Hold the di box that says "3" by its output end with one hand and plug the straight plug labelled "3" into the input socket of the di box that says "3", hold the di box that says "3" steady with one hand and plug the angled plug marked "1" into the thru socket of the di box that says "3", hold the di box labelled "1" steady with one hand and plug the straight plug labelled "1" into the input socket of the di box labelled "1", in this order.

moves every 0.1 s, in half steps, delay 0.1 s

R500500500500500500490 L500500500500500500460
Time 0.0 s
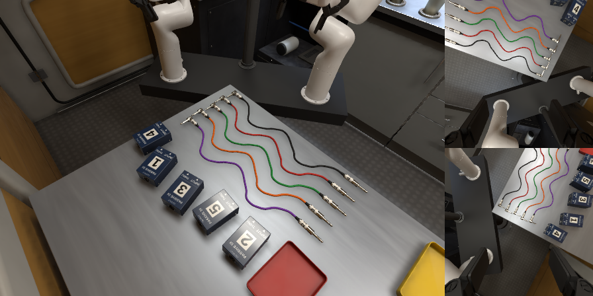C553 R461576416540591490464506407089e424551523 L545577401484599495412488545089e628550473

R503516479503512504500 L503516479500492498460
R507540447505530507500 L509540448497480492460
R513564418508544513500 L515566419496468488460
R514574405508554513500 L518574407494462489463
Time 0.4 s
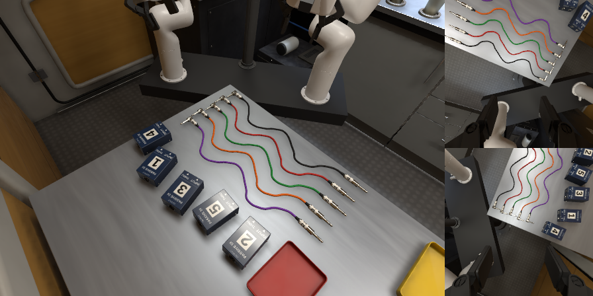C553 R463583407533593487448507415079e428549518 L546584393489599492406493535045e624549472

R515574401506558513500 L519576403491462491500
R515578399502560512500 L519578401489462489500
R517576397500560512500 L519580401489460489500
R513576399497560510500 L519578403489460491500
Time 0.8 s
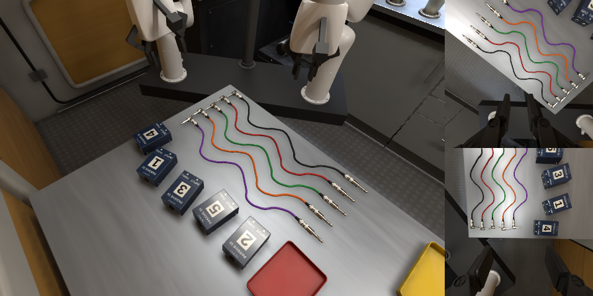C553 R466598387518596480418504442079e436546505 L550599373500599485400501509028e614546468

R515576397493560511500 L519576401487460492500
R515576397491560509500 L519578401485460492500
R517576397489558508500 L517576401483462494500
R515574397487558506500 L521578400483462494500
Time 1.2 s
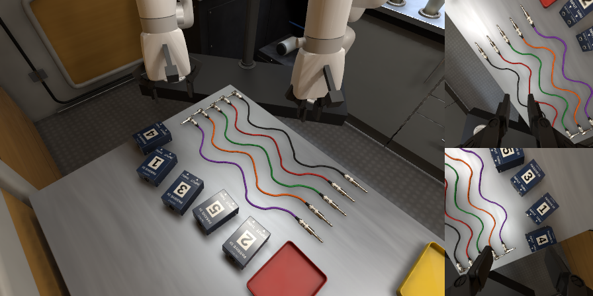C553 R468613367502596472402497480079e444546488 L554614354511597478402506481028e603546459

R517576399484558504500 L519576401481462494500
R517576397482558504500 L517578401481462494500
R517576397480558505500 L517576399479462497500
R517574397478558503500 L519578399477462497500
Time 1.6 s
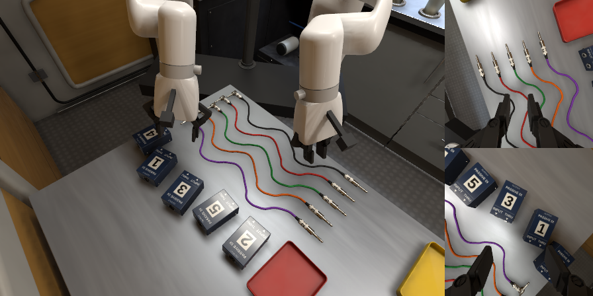C553 R472628347487593465402494520079e451552469 L558630334521593471411506455028e590549446

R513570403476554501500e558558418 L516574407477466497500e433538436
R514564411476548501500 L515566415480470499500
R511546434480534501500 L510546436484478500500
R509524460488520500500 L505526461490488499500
